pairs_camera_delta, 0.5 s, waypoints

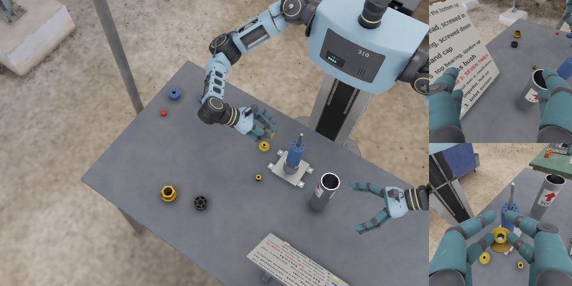R 184 -50 1365, 88 23 42, -2 89 -45, 10, tips 19 -13 130, 19 14 130, -19 17 131, -19 -17 131. L 422 189 1209, -85 22 48, 2 -89 45, 112, tips 19 66 131, 19 -66 131, -19 -66 131, -19 66 131. Base. Camera 1477, -3 -45 -89

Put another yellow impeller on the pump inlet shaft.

R: position x=+42 y=+8 z=-65 rotation rx=-0.5 ry=-3.3 rz=-6.7 grip=+1 thumb thumb_x=+0 thumb_y=+0 thumb_z=+0 index index_x=+0 index_y=+0 index_z=+0 middle middle_x=+0 middle_y=-3 middle_z=-1 ring ring_x=+0 ring_y=+3 ring_z=-1 | L: position x=+0 y=+0 z=+0 | base forward=+0 left=+0 turn_left=+0.0
